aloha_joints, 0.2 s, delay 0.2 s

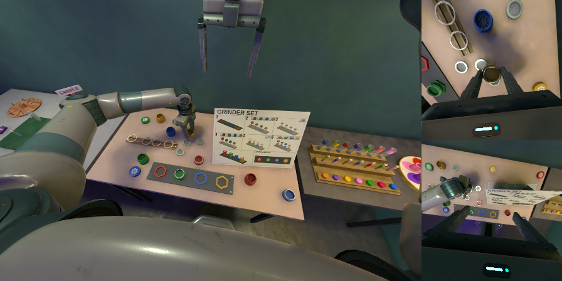R joints 114 10 -90 87 -66 96 -102, 564 40 1279, 0 0 -100, 0 -100 0, 128. L joints 67 40 -84 99 -110 83 -43, 601 221 876, 2 0 -100, 98 -21 2, 55. Torso joints 803. Base. Head 10 55. Camera 128 15 1517, 56 10 -82, 17 -98 0
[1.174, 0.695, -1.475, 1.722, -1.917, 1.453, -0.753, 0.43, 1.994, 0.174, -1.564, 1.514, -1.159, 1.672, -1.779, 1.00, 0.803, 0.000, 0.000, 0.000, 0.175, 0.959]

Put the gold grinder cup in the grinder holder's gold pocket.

[1.119, 0.701, -1.488, 2.024, -1.980, 1.531, -0.409, 0.35, 1.994, 0.174, -1.564, 1.513, -1.160, 1.672, -1.780, 1.00, 0.803, 0.000, 0.000, 0.000, 0.175, 0.959]
